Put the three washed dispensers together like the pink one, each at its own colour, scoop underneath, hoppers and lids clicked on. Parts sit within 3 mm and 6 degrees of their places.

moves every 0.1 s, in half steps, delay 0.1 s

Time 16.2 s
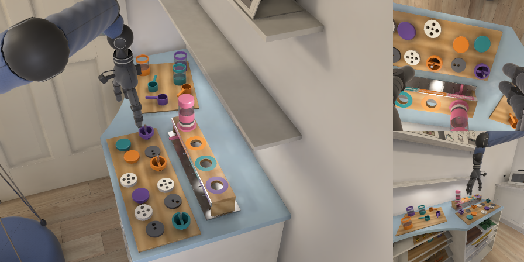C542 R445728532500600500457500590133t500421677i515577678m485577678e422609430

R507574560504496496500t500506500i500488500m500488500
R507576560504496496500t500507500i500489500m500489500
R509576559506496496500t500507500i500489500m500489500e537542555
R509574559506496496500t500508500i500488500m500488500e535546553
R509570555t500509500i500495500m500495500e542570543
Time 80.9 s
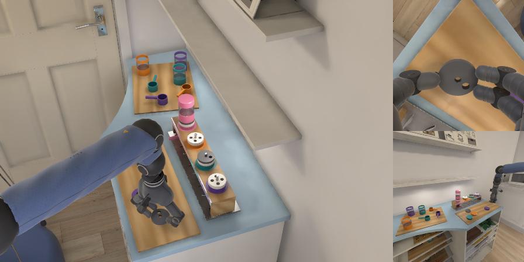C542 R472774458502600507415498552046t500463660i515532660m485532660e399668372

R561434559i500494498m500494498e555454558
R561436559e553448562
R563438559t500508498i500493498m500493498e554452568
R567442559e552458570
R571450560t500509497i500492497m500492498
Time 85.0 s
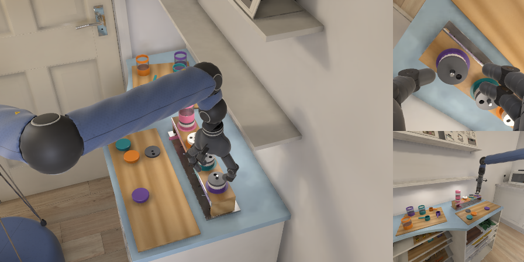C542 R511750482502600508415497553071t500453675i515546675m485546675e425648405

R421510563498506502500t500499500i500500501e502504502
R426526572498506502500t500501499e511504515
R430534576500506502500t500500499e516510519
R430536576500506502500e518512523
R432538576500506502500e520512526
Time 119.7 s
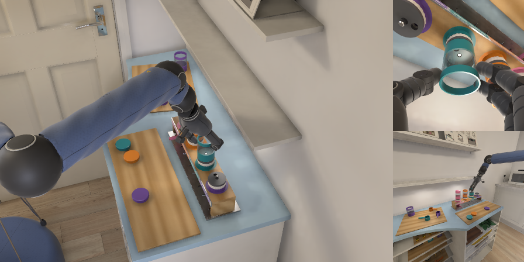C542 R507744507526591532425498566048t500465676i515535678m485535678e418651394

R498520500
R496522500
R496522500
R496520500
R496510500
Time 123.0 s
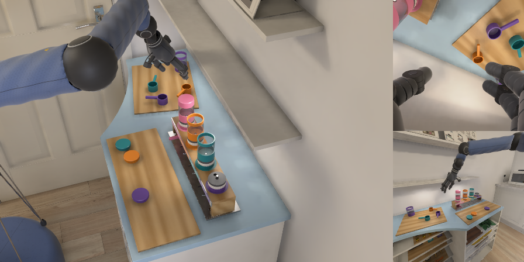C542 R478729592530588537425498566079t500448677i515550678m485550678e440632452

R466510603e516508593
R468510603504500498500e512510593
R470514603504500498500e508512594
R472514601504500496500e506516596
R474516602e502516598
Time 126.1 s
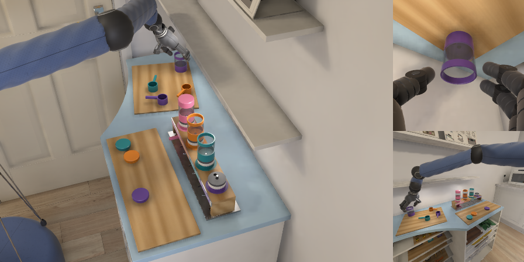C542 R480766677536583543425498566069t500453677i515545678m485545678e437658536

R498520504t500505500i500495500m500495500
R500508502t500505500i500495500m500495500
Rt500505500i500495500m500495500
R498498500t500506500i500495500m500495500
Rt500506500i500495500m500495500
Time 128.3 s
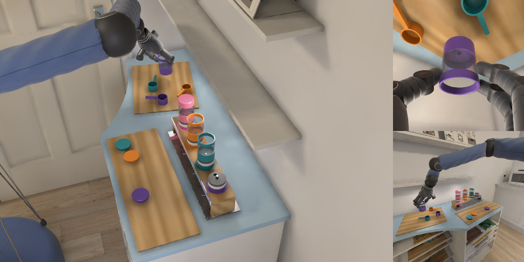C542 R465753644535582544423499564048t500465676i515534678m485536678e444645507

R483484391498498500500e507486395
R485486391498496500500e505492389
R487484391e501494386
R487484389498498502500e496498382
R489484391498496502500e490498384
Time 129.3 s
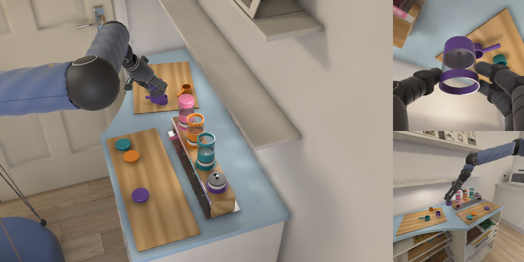C542 R461745584534582546420499560048t500465676i515534678m485536678e441640445

R507484391e458518377
R511484393498496500500e452522378
R515482392e448530380
R517482392500498500500e440528381
R519484394500498500500
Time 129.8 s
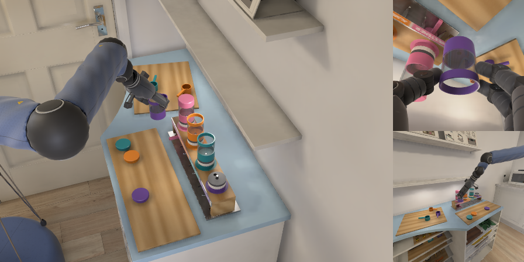C542 R464741555532583547418499558048t500465676i515534678m485536678e429645412

R521482394
R523482396498498502500
R529482395498496500500e432536411
R534482397e433536419
R534482397500498500500e434538427
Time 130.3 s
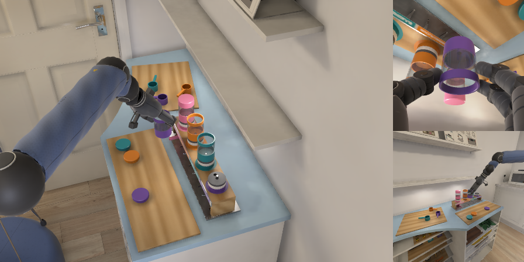C542 R471737526530583547417499555048t500465676i515534678m485536678e412654385

R536484399e439538437
R542484402498498500500e448534448
R548486406e456530459
R556490407498498500500e463524467
R563492412
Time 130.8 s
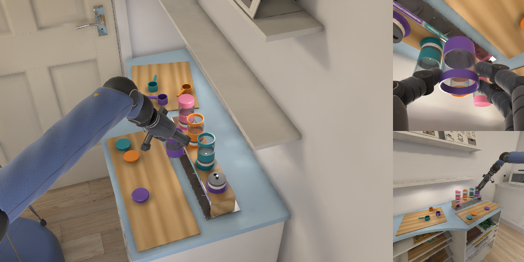C542 R483734498529583548416498554048t500465676i515534678m485536678e396663370

R574496424500498498500
R583502437
R591508458
R593514480498500500500
R576516498e545478540
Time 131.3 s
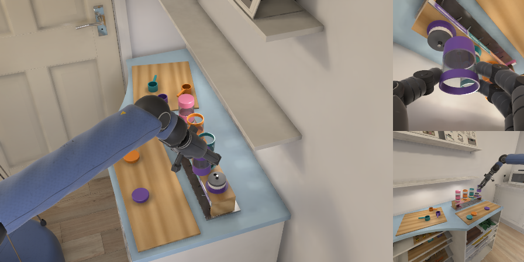C542 R505735481528583549415498552048t500465676i515534678m485536678e396664369

R553510508e533482529
R525500508
hold
hold
R496496502500500498500
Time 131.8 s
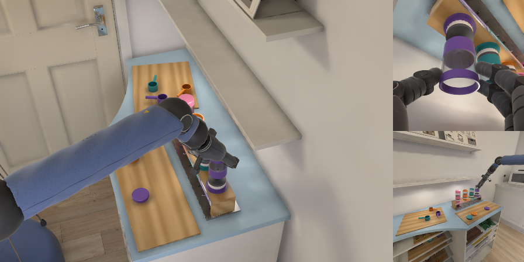C542 R515738482527583548415498552048t500465676i515534678m485536678e403661375

hold
R496502500
R496506498498500502500
R496508498
R496508500
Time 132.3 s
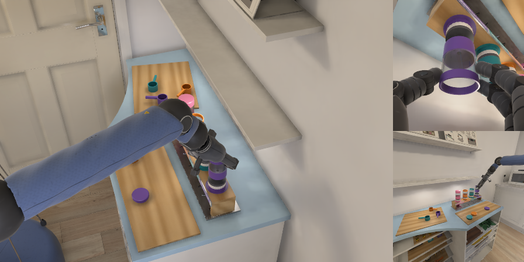C542 R515739482527584548414498552048t500465676i515534678m485536678e403661375

R496508500
R496506500
R496508502
R496508502
R498508502
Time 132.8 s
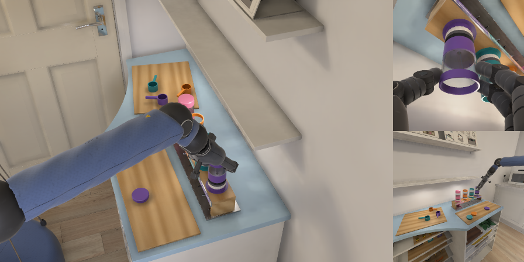C542 R515743481527584548415498552048t500465676i515534678m485536678e403662376

R498506500
R498502500
R496500500
R496504500
R496510500
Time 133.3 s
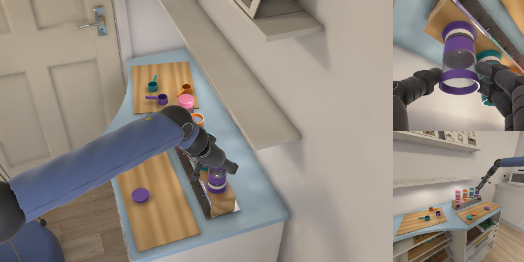C542 R515744481527584548415498552048t500465676i515534678m485536678e403662376

R496514500
R498518500
R498522500
R498522500
R496522500
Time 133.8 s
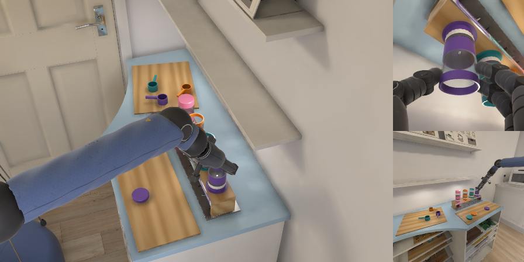C542 R515745481527583548414498552048t500465676i515534677m485536678e403663376

R496520500498500502500
R496512500
R496502500
R496502500
R496502500
hold
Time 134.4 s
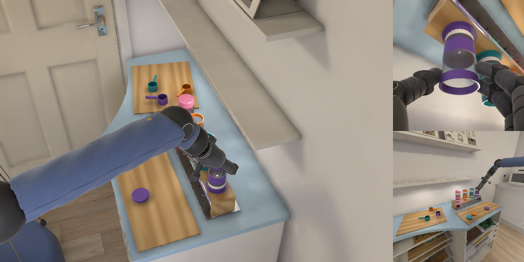C542 R515745481527584548414497552048t500465676i515534678m485536678e404663376

hold
Rt500515497i500489498m500488498
R496500500t500501500i500499500m500499500
Rt500499500i500501500m500501500
R496494502t500498500i500503500m500503500
R496474500t500497500i500503500m500503500e500488502
R490452499496502502500t500492500i500508500m500507500
R461438493489508507500t500489500i500510500m500510500
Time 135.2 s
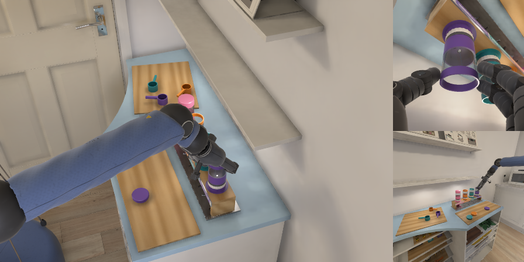C542 R515742481526584548415497552055t500461676i515538678m485540678e403662376

R431444490481514512500m500507500
R413476493475516516500
R408514502474518520500t500499500
R412538509472518522500e527472530
R415546511472518522500i500501500e536468541
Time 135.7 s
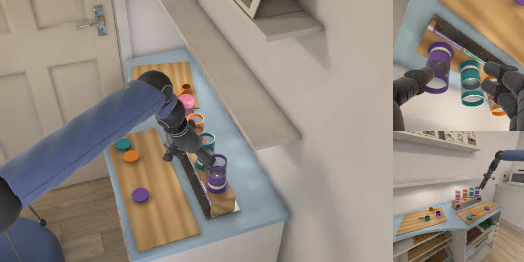C542 R496736479521594528423498564073t500451676i515547678m485547678e403657376

R415550513474518524500e540470547
R415554515476518524500e542478549
R415558515478518524500
R413564515480516522500
R413568513487510515500
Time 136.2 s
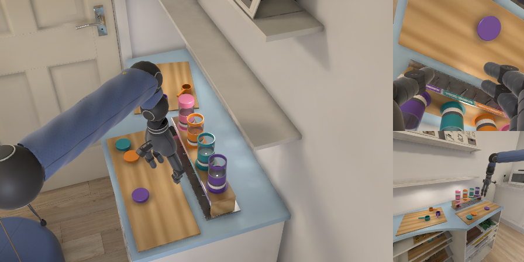C542 R474751482505600506435499576074t500451676i515547678m485547678e412650386

R417568513495504508500
R423568511498502504500e501528494
R431568510e502522498
R452558508e502522498
R472542506
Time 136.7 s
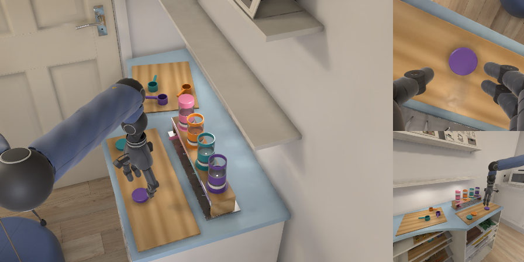C542 R454770485499600501438499578074t500451676i515547678m485547678e415655389

R488522503
hold
hold
hold
hold
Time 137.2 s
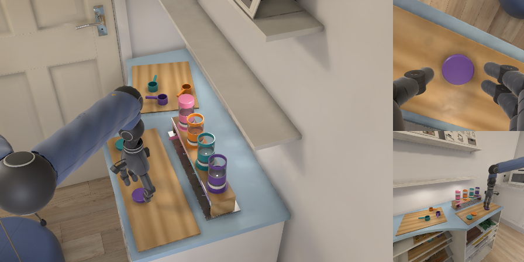C542 R452775486499600501438499578074t500451676i515547678m485547678e415657389

hold
R496496502
hold
R496496500
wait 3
R500516502t500505500i500495500m500495500
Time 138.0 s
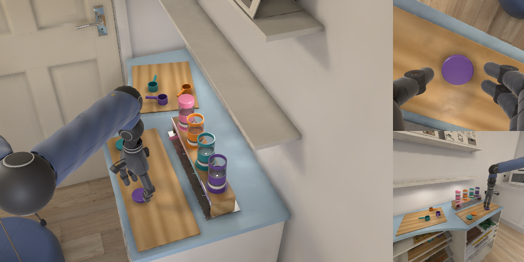C542 R452775486499600501438499578074t500451676i515547678m485547678e415657389

R500532504
R500534504t500505500i500495500m500495500
R500524502t500505500i500495500m500495500
R498512500t500505500i500495500m500495500
Rt500505500i500495500m500495500
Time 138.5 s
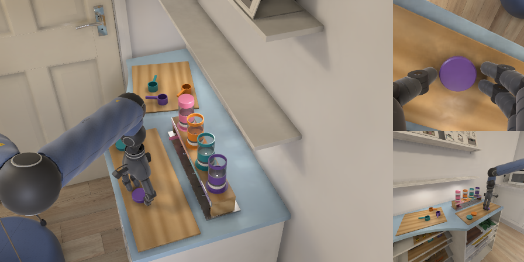C542 R452782486499600501438499578063t500457677i515542678m485542678e417660390

Rt500505500i500495500m500495500
Rt500505500i500495500m500495500
Rt500505500i500495500m500494500
Rt500501500i500499500m500494500
Rt500506499i500496499m500496499
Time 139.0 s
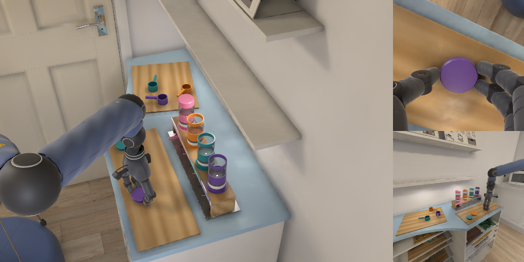C542 R453782486499600501438499578051t500461677i515535678m485535679e417660390

Rt500517496i500488497m500489497
Rt500528491i500480495m500481494
Rt500529490i500479494m500479493
R498482500t500529490i500478494m500478493
R502462500
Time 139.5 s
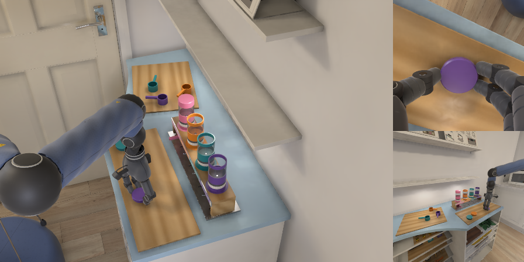C542 R452782486499600501438499578047t500464676i515534678m485534678e417660390

R520436498e492476495
R538420497
R554410496
R560408493
R564406493e503466514
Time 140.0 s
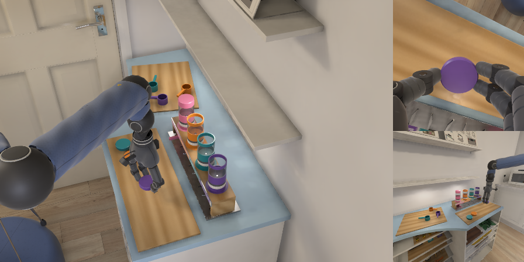C542 R462763485499600502438498578047t500464676i515534678m485534678e415654389

R564408493e508460523
R568412494e512460529
R572416498e515456535
R578426501e516430551
R587434507e518412567
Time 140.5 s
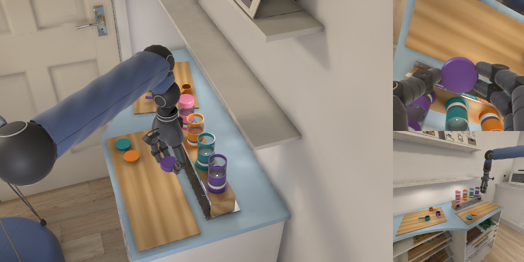C542 R481741483498600502438498578047t500464676i515534678m485534678e417643395

R595446512e526430576
R600462518e537462579
R600484522e543484583
R594498522
R572506520
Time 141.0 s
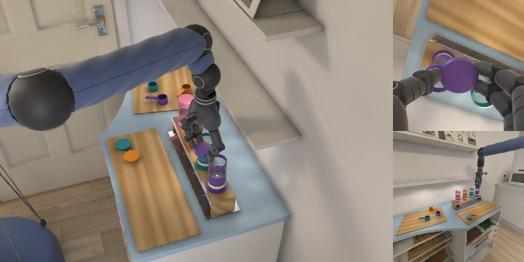C542 R507731487498600501438497578047t500464676i515534678m485534678e424628415

R548506518
R521504510
hold
hold
hold
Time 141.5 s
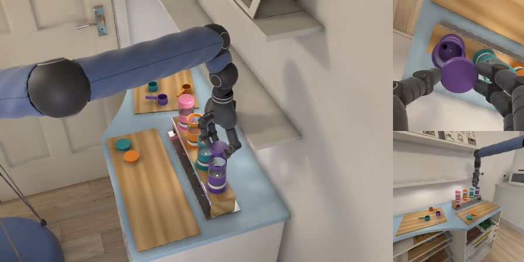C542 R517733490499600501438498578047t500464676i515534678m485534678e430628425

R495498492
R495500482500500502500
R494500474500500504500
R492502473500500504500
R492504479
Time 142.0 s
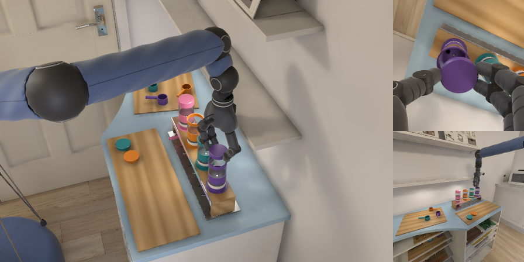C542 R516734486497600501438497578047t500464676i515534678m485534678e429629423

R495508486
R496508494
R496508500
R498506502
R498506502
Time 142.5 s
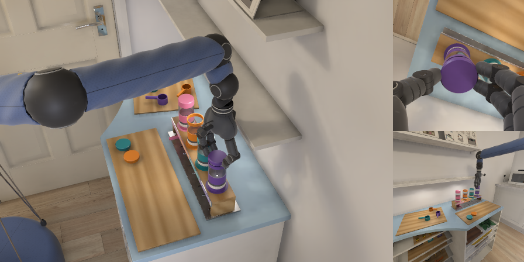C542 R516737483496600501438497578047t500464676i515534678m485534678e429631421

R496504500
R496500500
R496500500e505500510
R498506502
R496508502
